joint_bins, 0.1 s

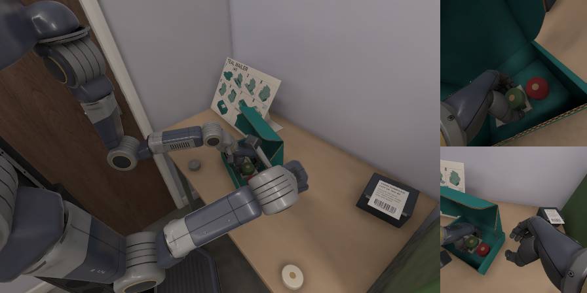R joints -22 20 19 92 27 -76 1, 516 -27 181, -11 51 -85, 98 22 0, 30, tips 15 24 124, 21 69 125, 4 70 125, -12 70 122, -28 72 109. L joints -39 4 32 88 -11 -54 15, 490 157 32, 1 0 -100, -100 -9 0, 60, tips 15 -9 125, 22 -84 126, 4 -85 126, -13 -82 122, -27 -86 109. Torso joints 675. Base. Camera 330 -366 649, 9 74 -66, 97 -22 -12

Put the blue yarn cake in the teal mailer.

128 128 128 128 128 128 128 80 128 128 128 128 128 128 128 128 128 128 128 128 128 128 128 128 128 128 128 128 128 128 165 128 128 128 128 128 128 128 128 128 128 128 128 128 128 128 128 128 128 128
